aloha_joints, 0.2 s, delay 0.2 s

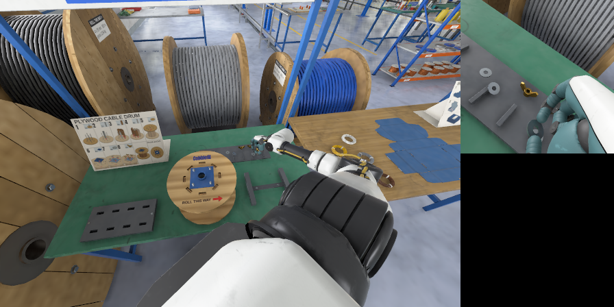R joints -18 58 88 62 -30 19, 386 -529 865, 10 26 -96, 95 -31 2, 8, tips 18 30 106, 18 63 108, 6 44 68, -10 41 60, -22 40 55. Torso joints 450. Base. Head -41 51. Camera 47 -56 1546, 47 -41 -78, -66 -76 0
[-0.314, 1.011, 1.543, 1.079, -0.529, 0.340, 0.09, 0.018, 0.030, 0.106, 0.018, 0.063, 0.108, 0.006, 0.044, 0.068, -0.010, 0.041, 0.060, -0.022, 0.040, 0.055, 0.450, 0.000, 0.000, 0.000, -0.714, 0.891]

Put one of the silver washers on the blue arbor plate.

[-0.373, 1.078, 1.872, 0.896, -0.679, 0.459, 0.00, 0.018, 0.031, 0.106, 0.019, 0.059, 0.106, 0.006, 0.044, 0.065, -0.011, 0.042, 0.058, -0.022, 0.041, 0.052, 0.450, 0.000, 0.000, 0.000, -0.714, 0.891]
